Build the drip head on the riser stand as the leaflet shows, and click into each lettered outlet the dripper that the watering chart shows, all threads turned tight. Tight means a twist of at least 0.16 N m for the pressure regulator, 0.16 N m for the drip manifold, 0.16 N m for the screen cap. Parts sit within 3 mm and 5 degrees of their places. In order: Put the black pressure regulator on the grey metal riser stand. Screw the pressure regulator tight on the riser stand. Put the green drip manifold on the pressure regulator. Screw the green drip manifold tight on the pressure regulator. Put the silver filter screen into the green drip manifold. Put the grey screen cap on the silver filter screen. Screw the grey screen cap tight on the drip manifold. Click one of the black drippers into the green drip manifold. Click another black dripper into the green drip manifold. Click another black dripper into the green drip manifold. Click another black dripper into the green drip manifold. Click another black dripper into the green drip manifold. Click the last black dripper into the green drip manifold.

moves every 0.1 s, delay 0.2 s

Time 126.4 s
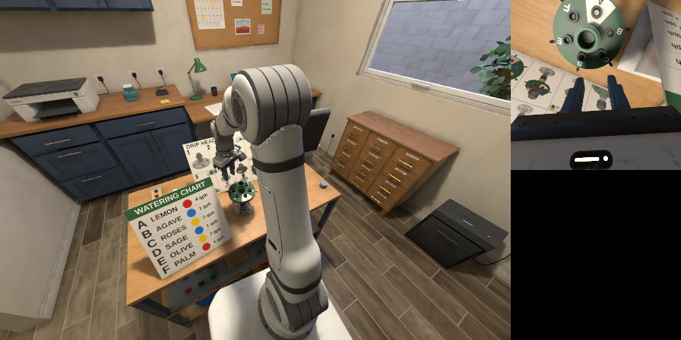C543 R469638383500600500444500417033e503529312

R444508516500499500500
R443510512500499500500
R443514507500498501500
R444518503
R446522498500498501500
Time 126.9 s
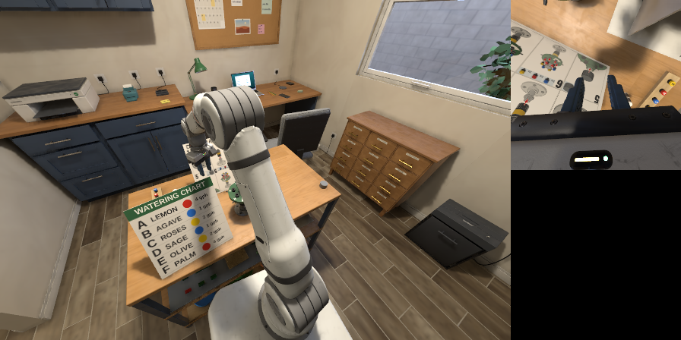C543 R441641392501600500445500416033e487540323

R447524495501498500500
R448526494501498500500
R449529496500498501500
R452533502500498501500
R457536506500498501500
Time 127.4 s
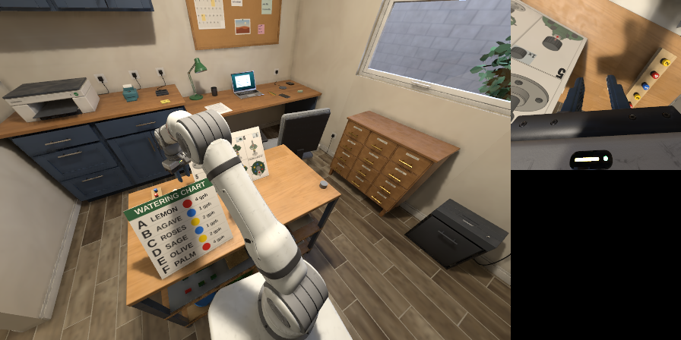C543 R413652392501600500448500414033e470554329

R470536506
R483533504
R495520503
hold
hold
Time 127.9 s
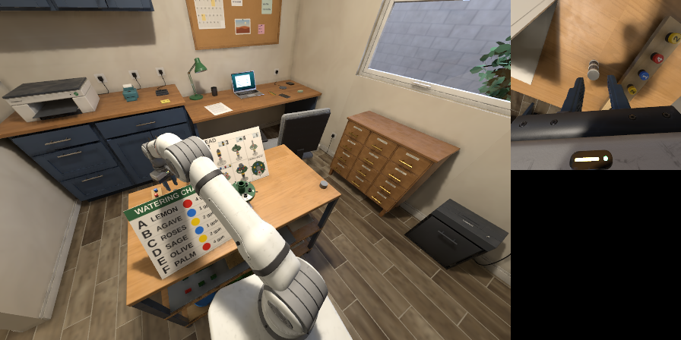C543 R395669394500600499450500413033e457574334

R500499500
R500500500
R501503500
R504509501
R505514502
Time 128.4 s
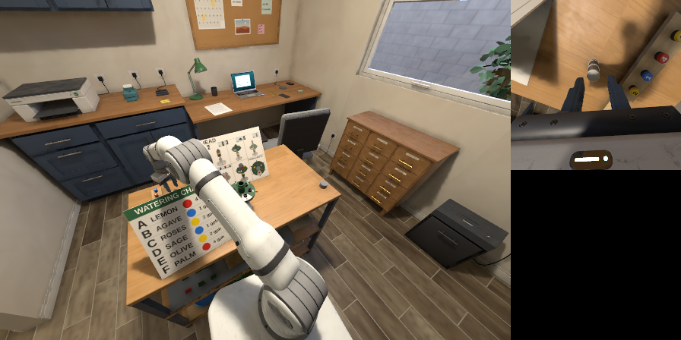C543 R394671394500600500450500413033e456575335

R503516502
R501512500
hold
hold
hold
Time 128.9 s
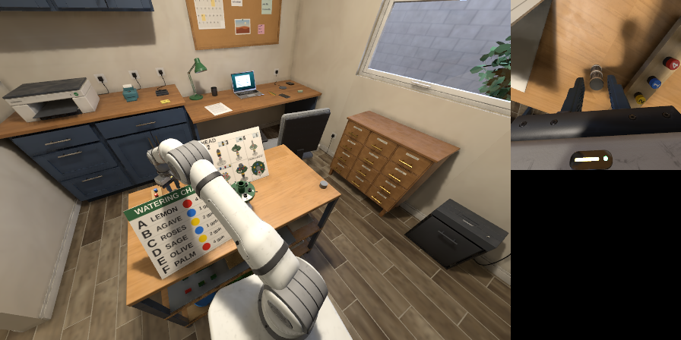C543 R396677395500600500450500413033e456577336

hold
R500499500500500500482
hold
hold
R500500500
hold
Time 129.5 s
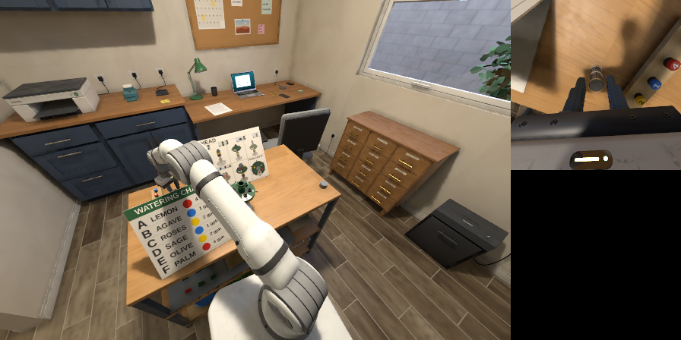C543 R396677395500600500450500413025e456577336

hold
R500500500500500500495
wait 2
R503487499500499500500
R509474497500498500500
R523464494501496500500
R538464490500494500500
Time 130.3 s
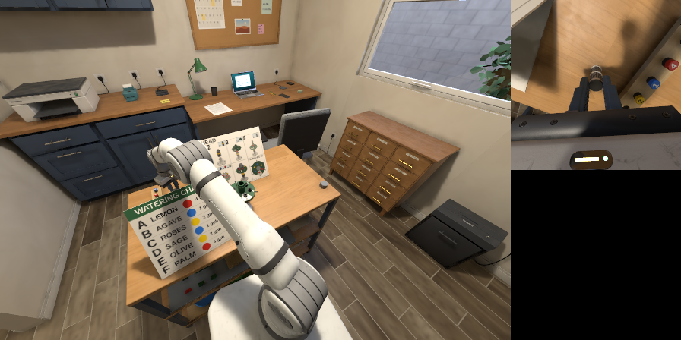C543 R397674394500600500451500413019e457576336

R545463489500492500500
R547462489499492499500
R546462489500492499500
R546462490500493499500
R546461491500493499500
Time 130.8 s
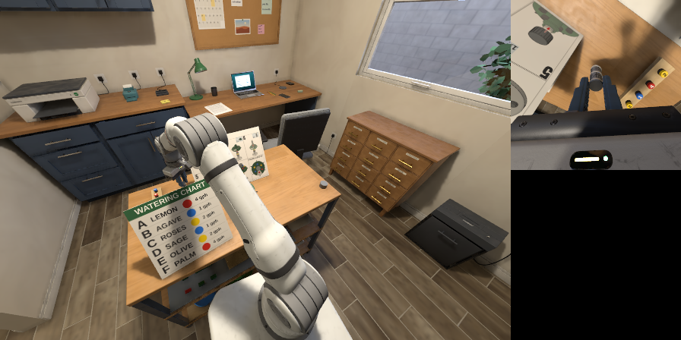C543 R416656390500600500462500408019e469555329

R545460492499492499500
R545460493499492499500
R545460494499492499500
R545460494500492499500
R545461494500492500500
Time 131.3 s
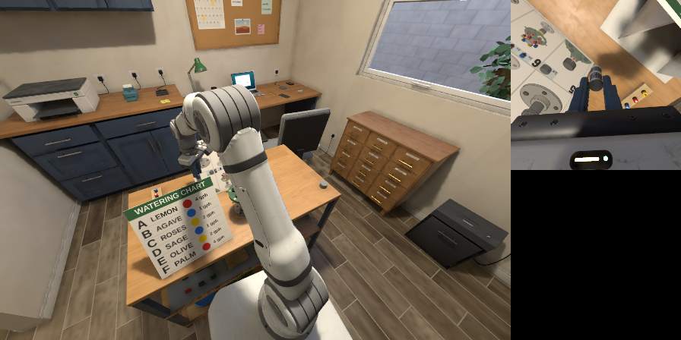C543 R438636385500600500474500403019e487537319

R548464493500492500500
R551469493500492499500
R554478491500491499500
R556487488499491499500
R555502486499491499500
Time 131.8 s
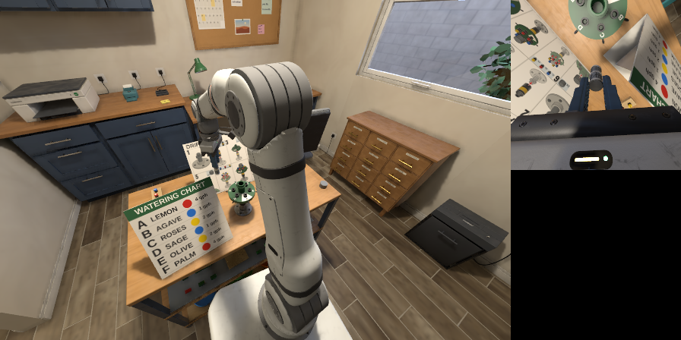C543 R462618382500600501488501401019e503527306

R548514487500492499500
R531524491500494499500
R514526496
R503519499
hold
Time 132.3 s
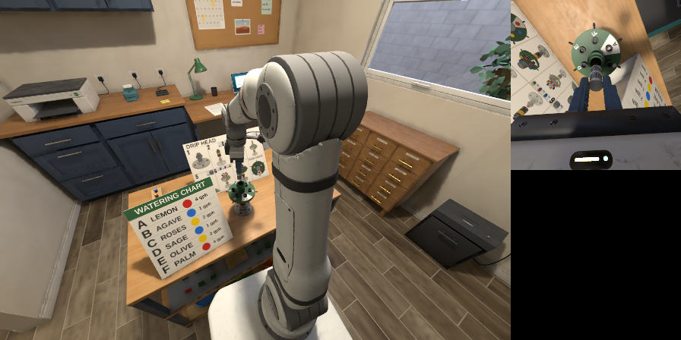C543 R484623376500600500502500400019e513523297

hold
hold
hold
R500502501
R500503501
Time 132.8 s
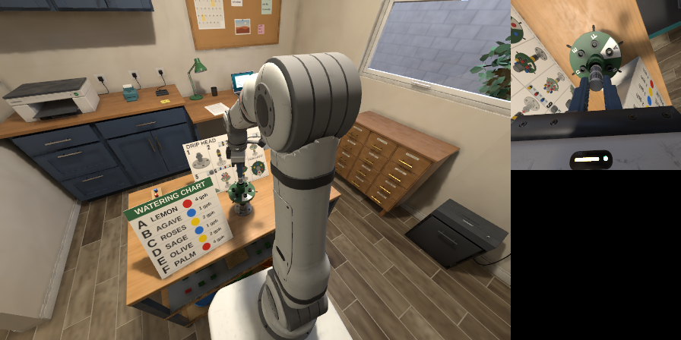C543 R485626375500600500502500400019e512523298

R500504501
R500504500
R500505499
R500506500
R500509500
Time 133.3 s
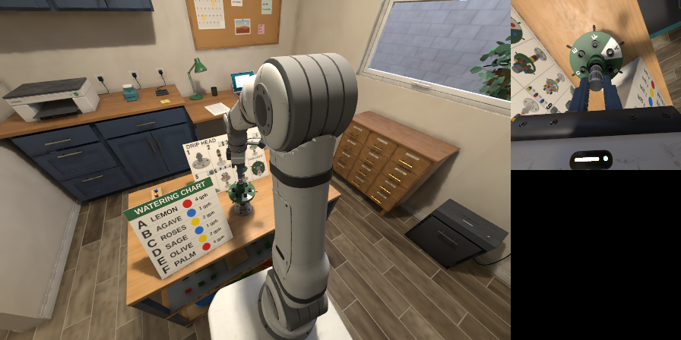C543 R485628376500600500502500400019e512523299

R500513500
R500517500
R500519500
R500518500
R500515500
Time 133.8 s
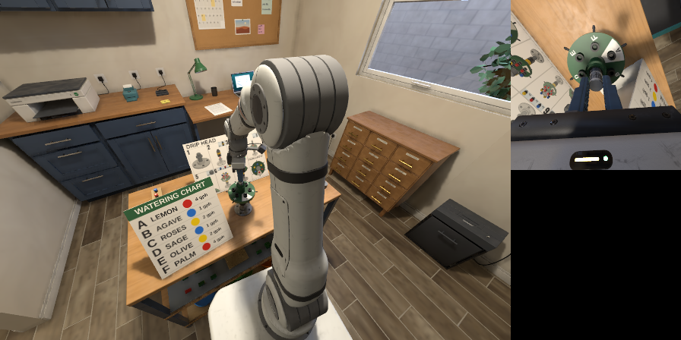C543 R485634376500600500502500400019e511524302

R500511500
R500508500
hold
hold
hold
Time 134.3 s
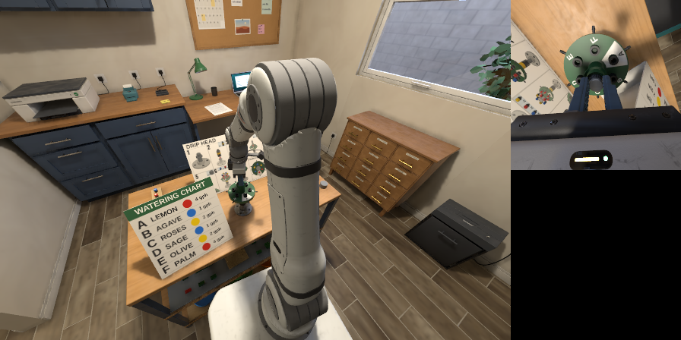C543 R485641376500600500502500400019e510526305

R500500500500500500510
hold
hold
hold
R500499500
hold
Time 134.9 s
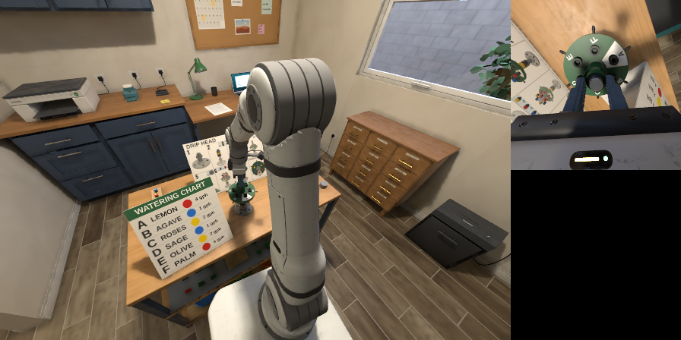C543 R485641376500600500502500400029e510526306

hold
R500500500
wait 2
R507491502500496500525
R516484505500491500500
R533485511500484500500
R547494517500477500500
R556500521500473500500
R558503520500471500500
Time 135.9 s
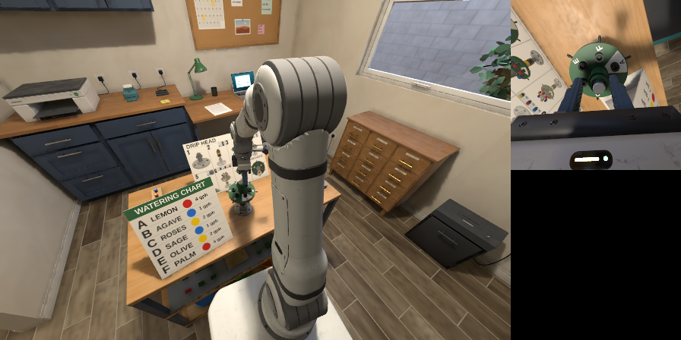C543 R491636378500600500513500401044e512525304

R557505519500470499500
R557506520500468499500
R557508520500466499500
R557510519501464499500
R556514519501461499500
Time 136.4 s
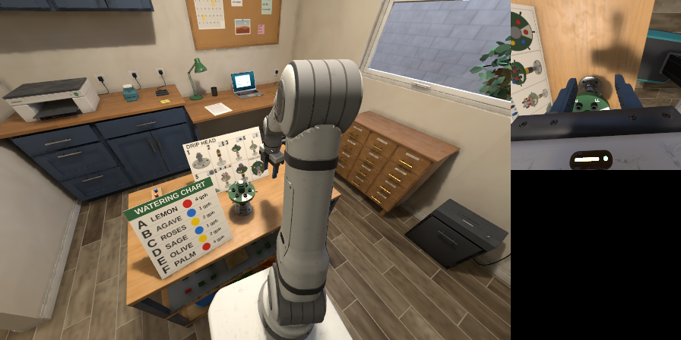C543 R519638388499600500560500420054e521527310

R556516519500459499500
R555520518500457499500
R554523518500457499500
R552525517501459499500
R552526517501461499500
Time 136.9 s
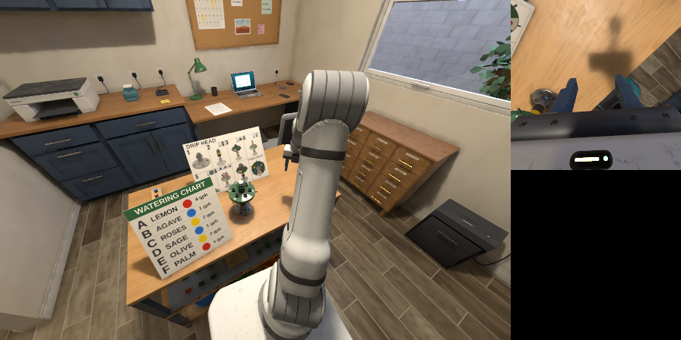C543 R547645397499600500597501476054e532533322

R552526517501463499500
R552527517500465499500
R551528517500467499500
R550530517500468499500
R548532516501468499500
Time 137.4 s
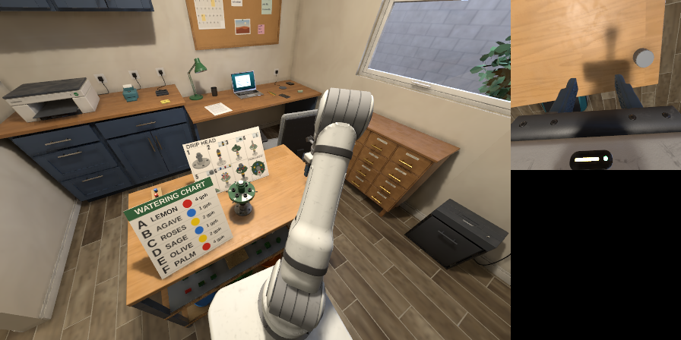C543 R574657405499600500591501542054e546544335

R544535515501468499500
R533535512501472499500
R521532508500477499500
R509520504500486499500
hold
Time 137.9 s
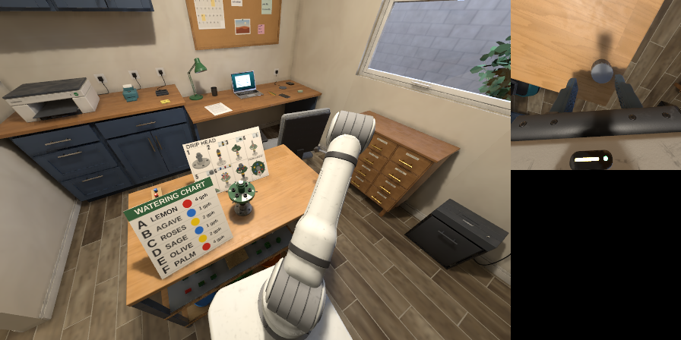C543 R596674412499600500556501583054e560561345

hold
hold
hold
R498511499
R497520499
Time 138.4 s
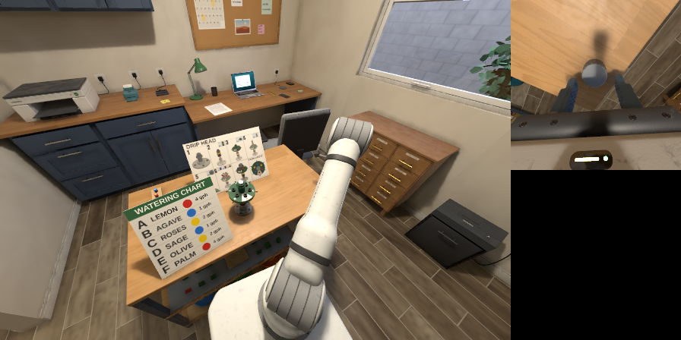C543 R599679413500600500546500589054e562565347

R497525499
R499519500
R500512499
hold
hold
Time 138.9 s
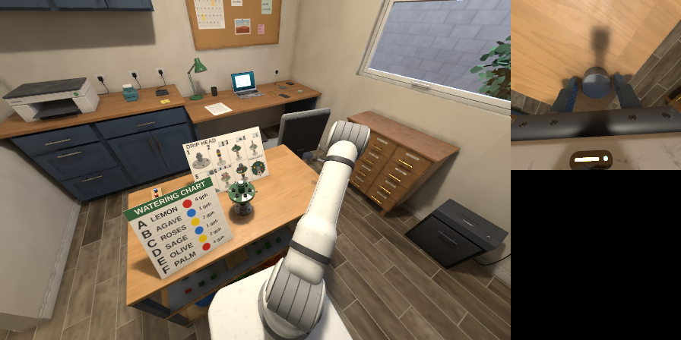C543 R598687413500600500546500589054e563569350

hold
R500499500500500500480
hold
hold
hold
hold
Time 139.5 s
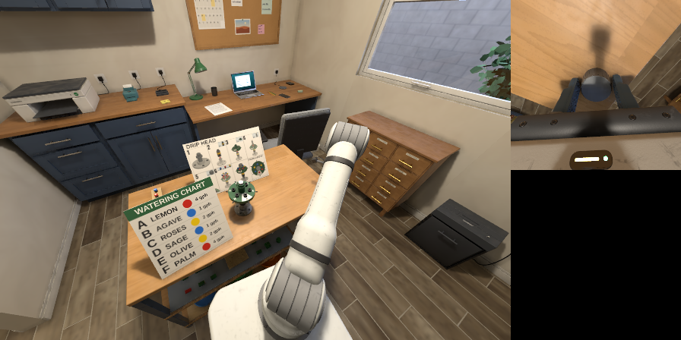C543 R598688413500600500546500589044e563570350

hold
R500500500500500500494
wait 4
R496488499500498500500
R489476497500495500500
R474467493501488500500
R459468488500481500500
R451468485500476500500
